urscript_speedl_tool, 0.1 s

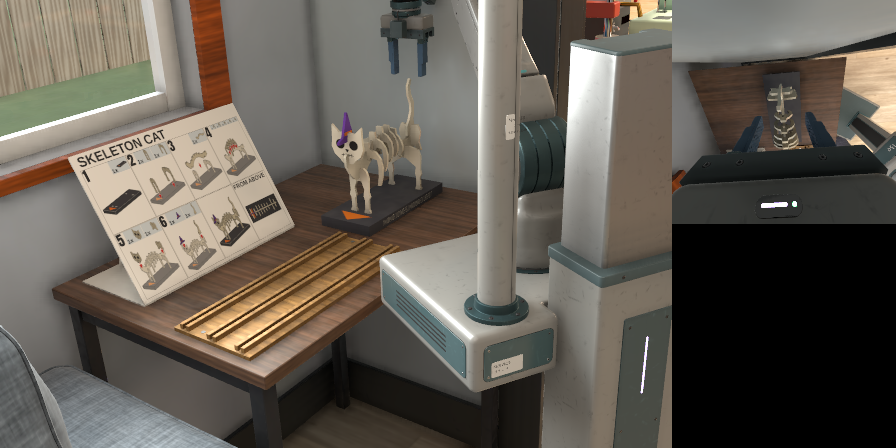R 137 373 1744, 0 100 0, 79 0 -61, 60. Base. Camera 1430, -3 39 92, 100 7 0

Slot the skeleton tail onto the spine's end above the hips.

speedl(in_tool([-0.174, 0.161, -0.053, -0.01, -0.04, 0.04]), a=5)
rq_move(22)
set_base([0.000, 0.000, 0.00])
